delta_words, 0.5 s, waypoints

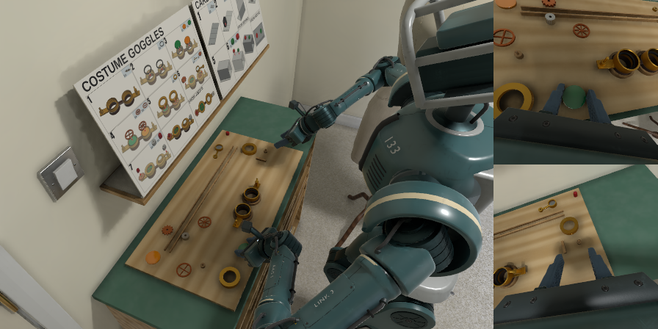R 124 806 915, -57 76 31, 47 -1 88, 47. L -6 883 526, -49 75 44, 66 -1 75, 43. Base. Camera 911, 0 71 70, 100 0 0

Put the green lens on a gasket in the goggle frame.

R right 0 L right 3 up 64 away 47 cw 3 close 2 B500500500
